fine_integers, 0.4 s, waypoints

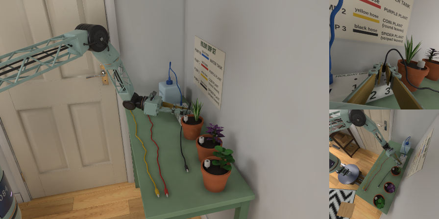R 962 458 89, 90 -42 -12, -42 -91 0, 13. Camera 572 -754 776, 19 86 -47, 97 -22 -3
96211,45773,8892,21061,-4715,18667,1282

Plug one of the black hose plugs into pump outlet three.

96170,45788,7574,21063,-4661,18733,0
